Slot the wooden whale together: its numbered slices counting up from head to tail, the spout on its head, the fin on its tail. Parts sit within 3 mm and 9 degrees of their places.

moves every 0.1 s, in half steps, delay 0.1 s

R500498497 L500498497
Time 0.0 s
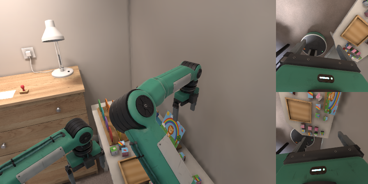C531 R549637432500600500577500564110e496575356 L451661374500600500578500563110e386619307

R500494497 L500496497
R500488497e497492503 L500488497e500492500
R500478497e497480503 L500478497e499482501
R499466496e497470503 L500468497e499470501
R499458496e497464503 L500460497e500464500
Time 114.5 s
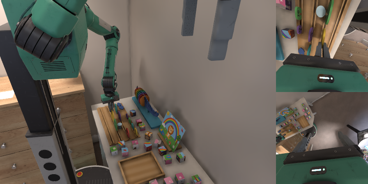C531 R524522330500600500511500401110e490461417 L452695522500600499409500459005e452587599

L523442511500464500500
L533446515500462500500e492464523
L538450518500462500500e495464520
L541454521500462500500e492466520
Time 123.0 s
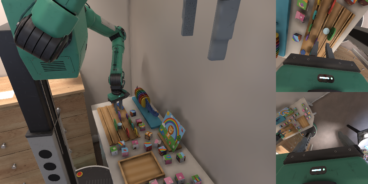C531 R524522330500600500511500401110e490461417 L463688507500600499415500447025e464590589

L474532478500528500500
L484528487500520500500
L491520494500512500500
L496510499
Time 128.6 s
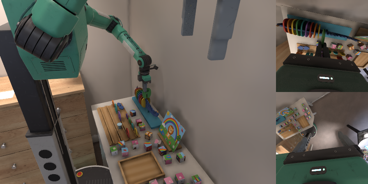C531 R524522331500600500511500401110e490461417 L509673545501600499535499406005e452573606

L496534499
L496542499e514516486
L497542497
L499540499
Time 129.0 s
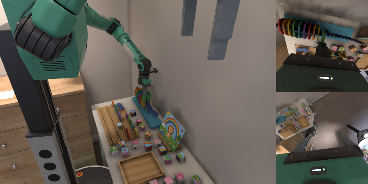C531 R524522330500600500511500401110e490461417 L509680545501600499535499406005e454575604

L499532499
L499522499
L499510499
L500506500
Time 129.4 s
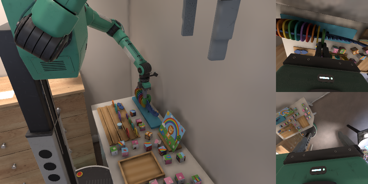C531 R524522330500600500511500401110e490461417 L509686545501600500535499406005e455578602

L499506499
hold
L499502496
hold
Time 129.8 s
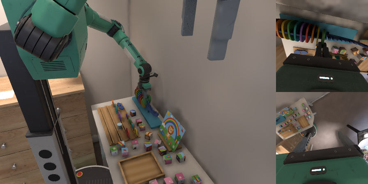C531 R524522330500600500511500401110e490461417 L509686545501600500535499406005e455579602

hold
hold
L497512497
L497526497
L499536499
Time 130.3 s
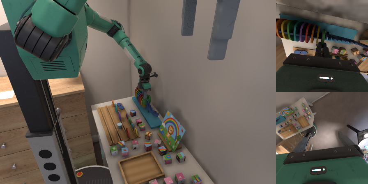C531 R524522330500600500511500401110e490461417 L509687545501600500535499406005e455579601

L499538499
L499532499
L496522499
hold
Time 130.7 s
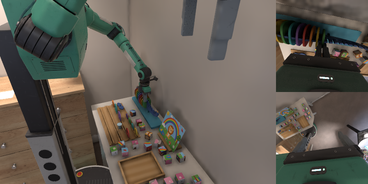C531 R524522330500600500511500401110e490461417 L509694545501600500535499406005e456583599

hold
hold
L497504497
L497500497499500501510
L497500497499500501507
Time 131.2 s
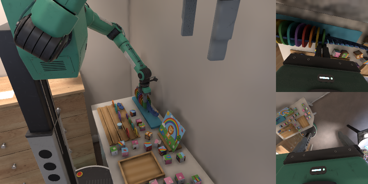C531 R524522330500600500511500401110e490461417 L509695545501600500535499406005e456583599

hold
hold
L499494499
L499484499
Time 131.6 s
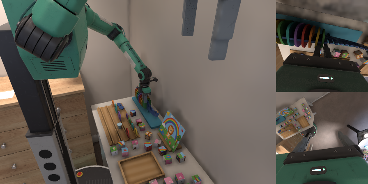C531 R524522330500600500511500401110e490461417 L509695545500600499535499406012e456584599

L500472497
L499454496500502500500
L493442499500508500500e499468518
L482446502500518500500
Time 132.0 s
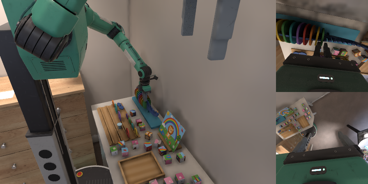C531 R524522330500600500511500401110e490461417 L509690545500600499534499406012e455581600

L467460502500530500500
L458476500500536500500
L449486500500538500503
L446492501500538500500
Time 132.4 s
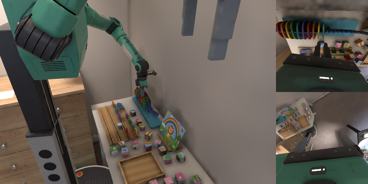C531 R524522330500600500511500401110e490461417 L504681545501600499516499401012e452575605

L445494502500538500500
L445498502500538500500
L445502502500538500505
L445504502500538500500
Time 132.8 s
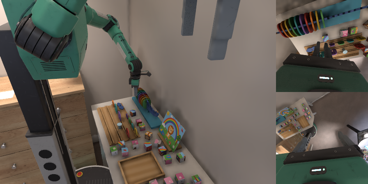C531 R524522331500600500511500401110e490461417 L493680546501600499488499401015e447572608

L446504501500538500500e489488509
L446506501500540500500
L448508502500540500505
L446510501500538500500
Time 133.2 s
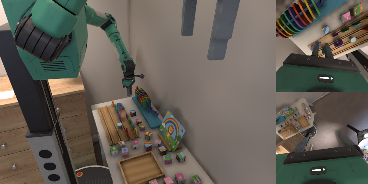C531 R524522331500600500511500401110e490461417 L482682547501600499461499408020e443569611

L448510502500538500500
L448512502501538501500
L446514501500538500500
L446518501500538500500
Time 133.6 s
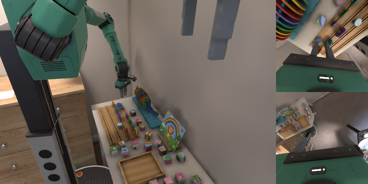C531 R524522331500600500511500401110e490461417 L471684547500600499436499423025e439569612

L451520502500538500500
L453524502500538500500
L456528502500536500500e504508496
L466530500500534500500e514512491
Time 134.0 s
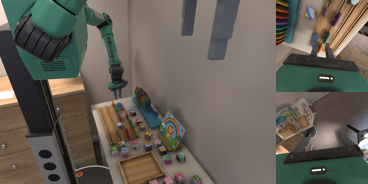C531 R524522331500600500511500401110e490461417 L461689548500600499417499444025e437570612

L475530500501530499500
L484526499500520500500
L493518499500512500500
L499508499
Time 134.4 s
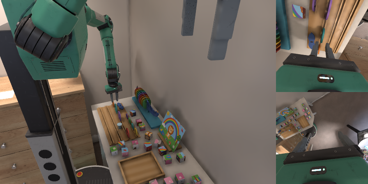C531 R524522331500600500511500401110e490461417 L455695548500600499408500462025e439572611

L499502499
hold
hold
L499508499
L499516499
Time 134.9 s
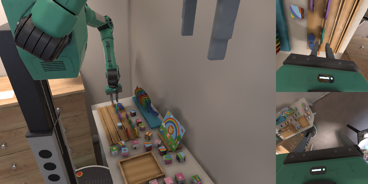C531 R524522331500600500511500401110e490461417 L455697548500600499407500464025e439573610

L500524497
L501526499
L500524500
L499518499
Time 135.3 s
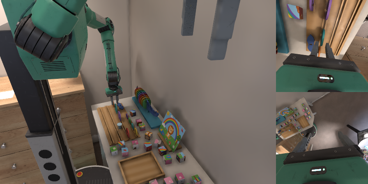C531 R524522331500600500511500401110e490461417 L455701548500600499407500464025e441576609

hold
hold
hold
L499498499500500500475
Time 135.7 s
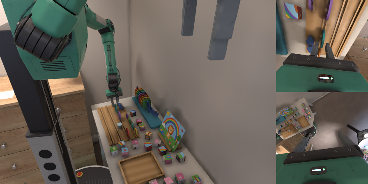C531 R524522331500600500511500401110e490461417 L455704548500600499407500464025e441578608

hold
hold
hold
L497492500
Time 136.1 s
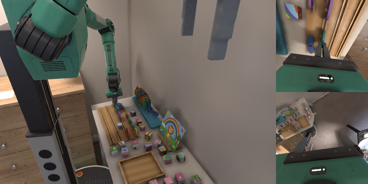C531 R524522331500600500511500401110e490461417 L456704548500600499407499464005e441578608

L497482500
L499468499500494500500
L501460496500484500500
L507452496501474499500
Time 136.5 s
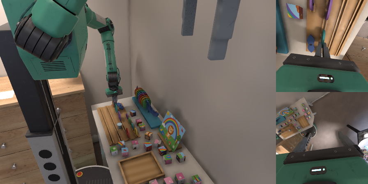C531 R524522331500600500511500401110e490461417 L455701548500600499407499463005e440576609

L514448497501466499500
L521446496500462500500
L530448495500462500500
L537450494500462500500e504478507
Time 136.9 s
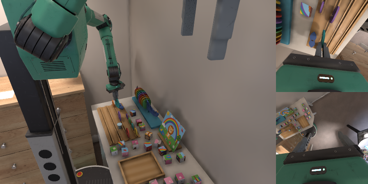C531 R524522331500600500511500401110e490461417 L458690548500600499418500443005e436571612

L540456494500462500500
L544460493500464500500
L545462491500464500500
L548466491500462500500
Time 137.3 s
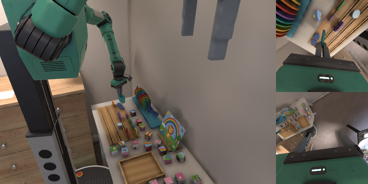C531 R524522331500600500511500401110e490461417 L467681547500600499437499423005e437567613

L549470492500462500500
L552472492500462500500
L554474491500462500500
L554476491500464500500
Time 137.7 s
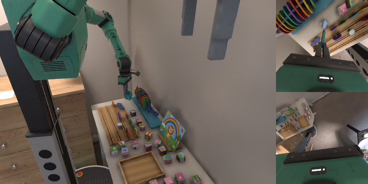C531 R524522331500600500511500401110e490461417 L478674545500600499460499408005e439566613

L555478492501464499500
L556482491501462499500e534504488
L556484491500462500500
L556488491500462500500
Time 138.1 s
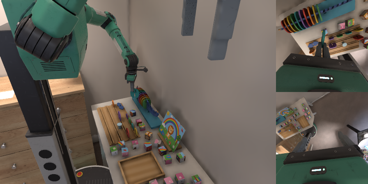C531 R524522331500600500511500401110e490461417 L490670544500600499487499401005e444568611

L558490492500464500500
L556494491500464500500
L556498491501464499500
L549506492501466499500
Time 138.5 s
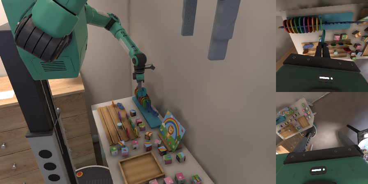C531 R524522331500600500511500401110e490461417 L502668542500600499514499401005e451570608

L535516495501472499500
L520522497499480499500
L507524499
L499518499
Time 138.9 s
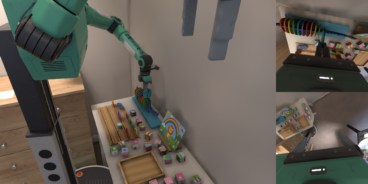C531 R524522330500600500511500401110e490461417 L510672541500600499534499406005e455574604

L496510499
hold
L499498499
hold
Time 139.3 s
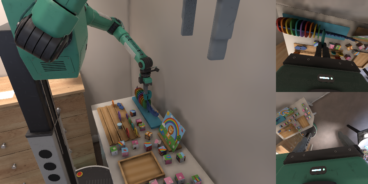C531 R524522330500600500511500401110e490461417 L510674541501600499535499406005e455575603

L499502499
L501514499
L500526500e514510489
L499536499
L499540499
